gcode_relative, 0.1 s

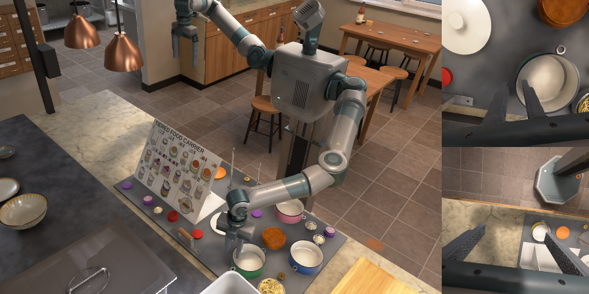R 336 -502 459, 0 0 -100, 0 100 0, 128. L 759 229 52, 0 -1 -100, -33 94 0, 29. Base. Camera 1393 709 1102, -60 -54 -59, -69 72 4

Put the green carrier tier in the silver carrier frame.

G4 P0
